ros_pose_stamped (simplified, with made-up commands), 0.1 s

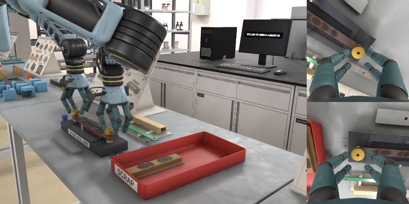R 372 -122 920, 0 0 -100, -9 100 0, 33, tips 18 -25 131, 19 24 131, -19 24 131, -19 -24 131. L 369 130 921, 0 0 -100, -56 83 0, 33, tips 19 25 131, 19 -25 131, -19 -24 131, -19 24 131. Base. Camera -53 -843 1232, 60 75 -27, 78 -62 0
right_pose: {position: {x: 0.3716, y: -0.1222, z: 0.9205}, orientation: {x: 0.043, y: -0.999, z: 0.001, w: 0.001}}
right_gripper: {position: 0.0331}
right_thumb: {thumb_x: 0.0182, thumb_y: -0.0249, thumb_z: 0.1312}
right_index: {index_x: 0.0186, index_y: 0.0244, index_z: 0.1309}
right_middle: {middle_x: -0.0186, middle_y: 0.0242, middle_z: 0.1308}
right_ring: {ring_x: -0.0186, ring_y: -0.0245, ring_z: 0.1308}
left_pose: {position: {x: 0.3692, y: 0.1304, z: 0.9205}, orientation: {x: 0.293, y: -0.956, z: 0.001, w: 0.001}}
left_gripper: {position: 0.0332}
left_thumb: {thumb_x: 0.0191, thumb_y: 0.0246, thumb_z: 0.1307}
left_index: {index_x: 0.0186, index_y: -0.0248, index_z: 0.1310}
left_middle: {middle_x: -0.0186, middle_y: -0.0244, middle_z: 0.1309}
left_ring: {ring_x: -0.0186, ring_y: 0.0242, ring_z: 0.1310}
base: {forward: 0.0000, left: 0.0000, turn_left: 0.000}

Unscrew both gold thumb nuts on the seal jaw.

right_pose: {position: {x: 0.3714, y: -0.1223, z: 0.9204}, orientation: {x: 0.042, y: -0.999, z: 0.001, w: 0.001}}
right_gripper: {position: 0.0333}
right_index: {index_x: 0.0186, index_y: 0.0238, index_z: 0.1309}
right_middle: {middle_x: -0.0186, middle_y: 0.0239, middle_z: 0.1309}
right_ring: {ring_x: -0.0186, ring_y: -0.0238, ring_z: 0.1307}
left_pose: {position: {x: 0.3694, y: 0.1305, z: 0.9210}, orientation: {x: 0.290, y: -0.957, z: 0.001, w: 0.002}}
left_gripper: {position: 0.0331}
left_thumb: {thumb_x: 0.0192, thumb_y: 0.0245, thumb_z: 0.1307}
left_index: {index_x: 0.0186, index_y: -0.0247, index_z: 0.1311}
left_middle: {middle_x: -0.0186, middle_y: -0.0239, middle_z: 0.1313}
left_ring: {ring_x: -0.0186, ring_y: 0.0241, ring_z: 0.1312}
base: {forward: 0.0001, left: 0.0001, turn_left: 0.000}
